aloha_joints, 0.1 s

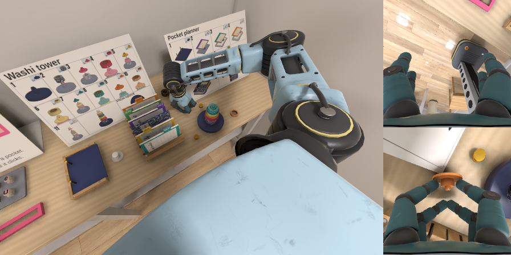R joints 81 59 -100 110 -113 82 33, 453 -292 30, 9 -22 -97, -93 -37 0, 27, tips 19 -21 131, 19 22 131, -19 6 126, -19 -6 126. L joints 112 111 -84 130 -79 115 -49, 268 433 249, -1 0 -100, 34 -94 -1, 112, tips 19 66 131, 19 -66 131, -19 -66 131, -19 66 131. Torso joints 672. Base. Head -40 59. Camera 105 -43 557, 40 -33 -86, -64 -77 0
[1.948, 1.941, -1.466, 2.265, -1.376, 2.013, -0.863, 1.00, 0.019, 0.066, 0.131, 0.019, -0.066, 0.131, -0.019, -0.066, 0.131, -0.019, 0.066, 0.131, 1.411, 1.034, -1.747, 1.914, -1.971, 1.434, 0.579, 0.24, 0.019, -0.021, 0.131, 0.019, 0.022, 0.131, -0.019, 0.006, 0.126, -0.019, -0.006, 0.126, 0.672, 0.000, 0.000, 0.000, -0.698, 1.024]

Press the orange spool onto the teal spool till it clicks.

[1.949, 1.941, -1.466, 2.266, -1.375, 2.013, -0.862, 1.00, 0.019, 0.066, 0.131, 0.019, -0.066, 0.131, -0.019, -0.066, 0.131, -0.019, 0.066, 0.131, 1.394, 1.090, -1.692, 1.892, -1.805, 1.367, 0.509, 0.00, 0.019, -0.005, 0.125, 0.019, -0.003, 0.120, -0.019, -0.001, 0.122, -0.019, 0.001, 0.122, 0.672, 0.000, 0.000, 0.000, -0.698, 1.024]
